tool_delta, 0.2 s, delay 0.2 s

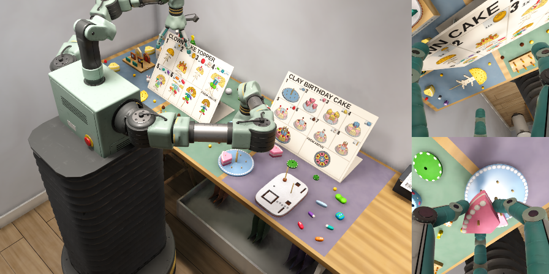R 199 1132 1201, -1 100 0, -51 0 -86, 37, tips 0 -26 146, 24 14 146, -23 13 146. L -93 956 1629, 0 100 0, 72 0 -69, 142, tips 0 82 147, 71 -41 147, -71 -41 147. Base. Camera 2018, 3 68 73, 100 -4 0

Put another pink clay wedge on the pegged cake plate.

R502498526501501499485t500506498i492495497m507496497 L500500500 B500500500
